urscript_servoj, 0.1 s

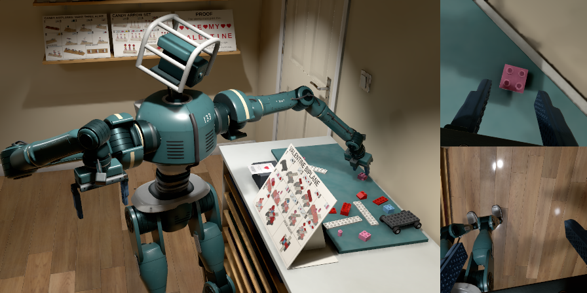R joints 130 80 -98 113 -69 116 -141, 330 -380 417, 0 0 -100, -2 -100 0, 110. L joints 64 94 -117 56 89 -37 80, 150 840 69, -11 48 -87, 97 24 1, 50. Torso joints 465. Base. Camera 1366 -686 1136, -75 48 -46, 53 85 1
servoj([2.2776, 1.3896, -1.7069, 1.9790, -1.2091, 2.0239, -2.4589]) # right
rq_move(0) # right
servoj([1.1166, 1.6389, -2.0418, 0.9703, 1.5511, -0.6392, 1.3987]) # left
rq_move(140) # left
set_torso([0.465])
set_base([0.000, 0.000, 0.0000])

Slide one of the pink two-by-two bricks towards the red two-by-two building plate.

servoj([2.2775, 1.3882, -1.7070, 1.9787, -1.2088, 2.0237, -2.4580]) # right
servoj([1.0948, 1.6076, -2.0793, 0.9256, 1.6274, -0.5921, 1.3493]) # left
set_base([0.000, 0.000, -0.0001])
